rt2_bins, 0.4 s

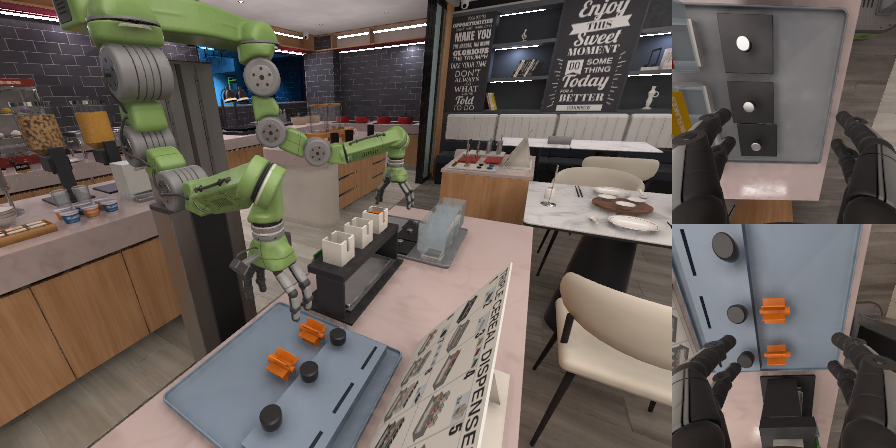R 477 -240 172, -1 1 -100, -100 1 1, 107, tips 19 -61 147, 18 61 147, -18 61 147, -18 -62 147. L 437 503 149, 0 0 -100, -100 0 0, 118, tips 18 66 147, 18 -67 147, -18 -67 147, -18 67 147. Base. Camera 863 -608 559, -50 77 -39, 85 53 -3

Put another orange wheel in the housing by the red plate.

0 128 122 69 128 128 128 39 128 128 128 128 128 128 128 128 128 128 128 128 128 128 128 128 128 128 17 128 128 128 128 128 128 128 128 128 128 128 128 128 128 128
